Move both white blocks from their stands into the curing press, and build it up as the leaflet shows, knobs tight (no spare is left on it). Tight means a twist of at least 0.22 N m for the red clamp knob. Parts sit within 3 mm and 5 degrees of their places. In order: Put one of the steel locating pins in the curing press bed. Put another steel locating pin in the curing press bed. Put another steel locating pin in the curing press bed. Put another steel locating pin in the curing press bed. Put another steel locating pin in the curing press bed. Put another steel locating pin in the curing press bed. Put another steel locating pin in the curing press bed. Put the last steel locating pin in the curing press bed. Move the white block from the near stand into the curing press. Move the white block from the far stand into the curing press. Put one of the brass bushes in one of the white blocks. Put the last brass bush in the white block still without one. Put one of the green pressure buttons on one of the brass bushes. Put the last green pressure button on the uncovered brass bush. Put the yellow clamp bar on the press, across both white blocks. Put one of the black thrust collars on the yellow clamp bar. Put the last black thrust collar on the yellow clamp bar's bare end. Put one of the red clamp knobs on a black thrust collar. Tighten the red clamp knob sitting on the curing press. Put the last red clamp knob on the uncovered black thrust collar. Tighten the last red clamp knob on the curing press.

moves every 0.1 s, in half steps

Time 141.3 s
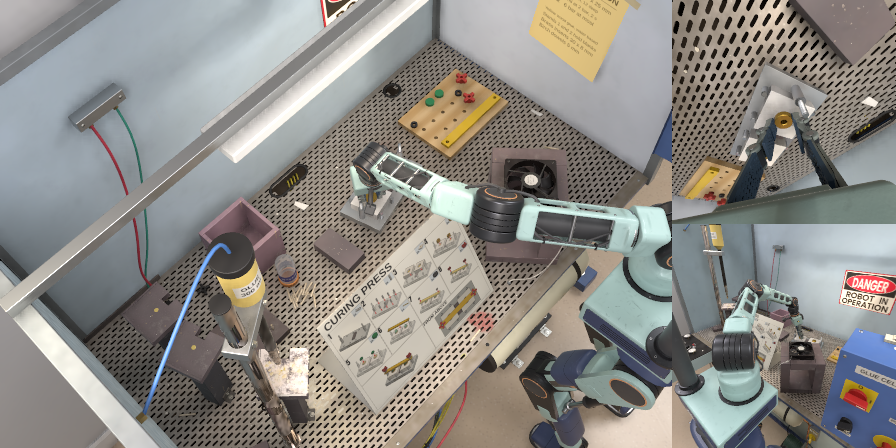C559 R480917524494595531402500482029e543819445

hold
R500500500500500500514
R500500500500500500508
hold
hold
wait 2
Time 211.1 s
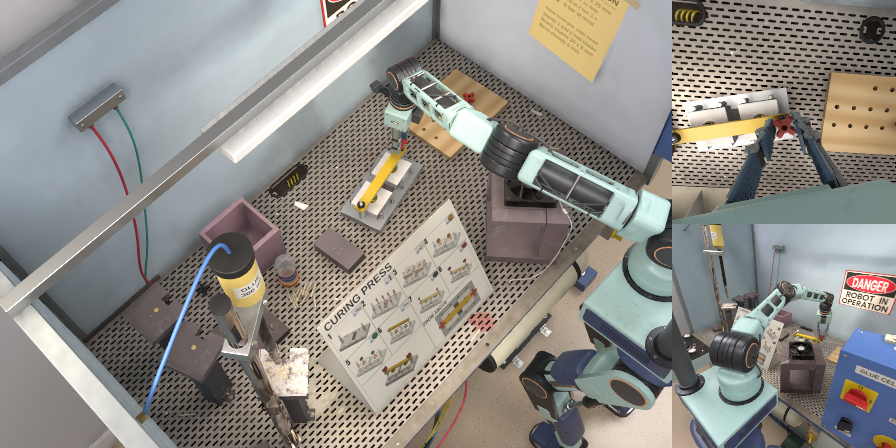C559 R500908558494599508548496588032e552819481

R506498497494536503500
R506498497496512501500
hold
hold
R506498497497500500515
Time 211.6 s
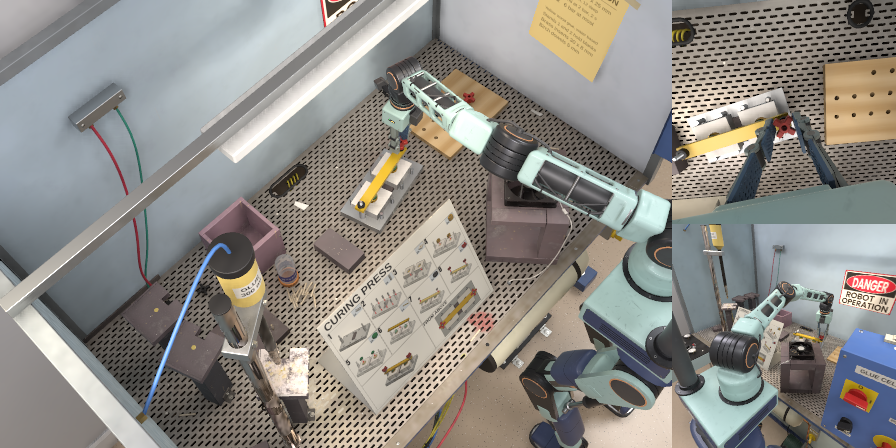C559 R500908558494599508557497582032e552819481

R506498497497500500514
hold
hold
R499502499499494501500
R499500499501472499500
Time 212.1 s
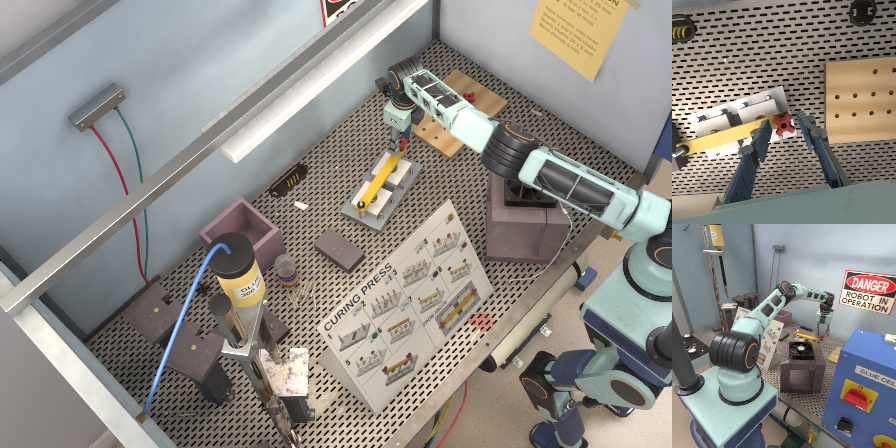C559 R500907557494600507554498584046e552819481

R500500500504444496500
R500500500506418494500
R500500500506400494500
R500498500506392494500
R501500501507390493500
